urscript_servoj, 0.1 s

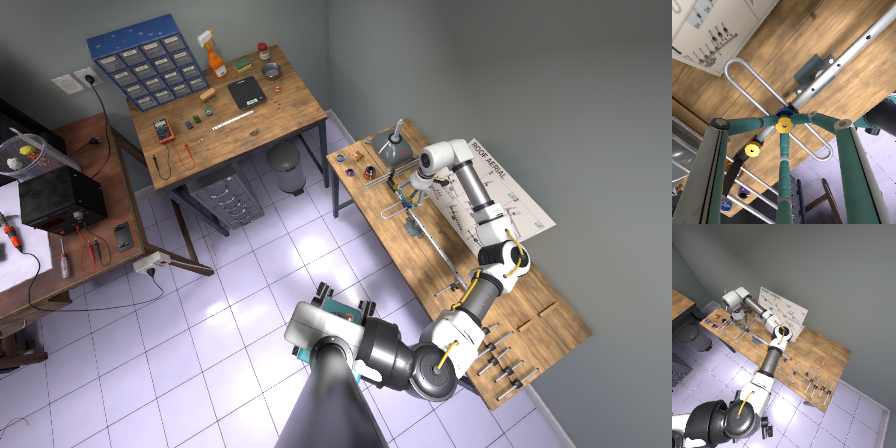R joints 81 30 -72 75 -103 99 68, 618 -101 118, 0 1 -100, -91 42 0, 20, tips 0 -16 198, 15 9 199, -14 9 199. Torso joints 335. Base. Camera 73 15 1035, 33 13 -93, 36 -93 0
servoj([1.4172, 0.5184, -1.2581, 1.3147, -1.7981, 1.7220, 1.1829])
rq_move(226)
set_thumb([0.000, -0.016, 0.198])
set_index([0.015, 0.009, 0.199])
set_middle([-0.014, 0.009, 0.199])
set_torso([0.335])
set_base([0.000, 0.000, 0.0000])

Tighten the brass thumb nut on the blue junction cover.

servoj([1.4131, 0.5159, -1.2491, 1.3168, -1.8071, 1.7299, 1.3674])
rq_move(171)
set_thumb([0.000, 0.023, 0.180])
set_index([-0.036, -0.019, 0.167])
set_middle([0.036, -0.021, 0.166])
set_base([0.000, 0.000, -0.0002])
